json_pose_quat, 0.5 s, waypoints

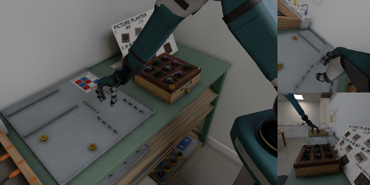R 451 -422 139, 8 4 -100, 56 -83 2, 36, tips 15 21 124, 24 72 126, 7 73 125. Base. Camera 502 236 730, -20 -74 -65, -96 27 -1
{"arm": {"position": [0.451, -0.422, 0.139], "rotation": [0.006, -0.955, -0.293, -0.046], "gripper": 0.036, "thumb": [0.015, 0.021, 0.124], "index": [0.024, 0.072, 0.126], "middle": [0.007, 0.073, 0.125]}, "base": [0.000, 0.000, 0.000]}

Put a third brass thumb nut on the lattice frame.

{"arm": {"position": [0.528, -0.325, 0.114], "rotation": [0.003, -0.896, -0.443, -0.004], "gripper": 0.037}}
